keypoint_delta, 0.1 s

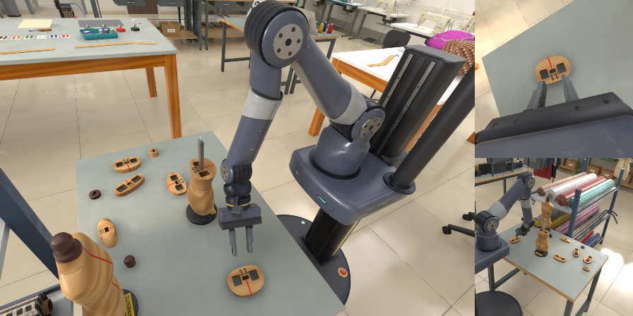R 69 618 336, 15 81 -57, -97 0 -25, 33. Base. Camera 1448, 6 65 76, 100 -9 0

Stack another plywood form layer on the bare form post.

R502528482507499506509499499 B500500500
